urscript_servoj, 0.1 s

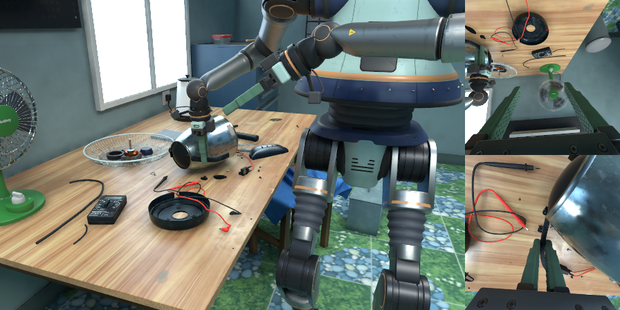R joints -63 17 44 109 50 -73 -128, -9 -485 78, -9 4 -100, -99 -7 9, 9. L joints 73 -7 -97 100 45 -39 36, 267 -283 327, 5 -81 -59, 100 6 -1, 80. Torso joints 336. Camera 983 -30 489, -88 -32 -34, -34 94 0
servoj([-1.1078, 0.3039, 0.7663, 1.9006, 0.8687, -1.2727, -2.2424]) # right
rq_move(227) # right
servoj([1.2787, -0.1186, -1.6929, 1.7455, 0.7891, -0.6892, 0.6204]) # left
rq_move(0) # left
set_torso([0.336])

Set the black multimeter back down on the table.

servoj([-1.0790, 0.3087, 0.8916, 1.7997, 1.0592, -1.3680, -2.4214]) # right
rq_move(255) # right
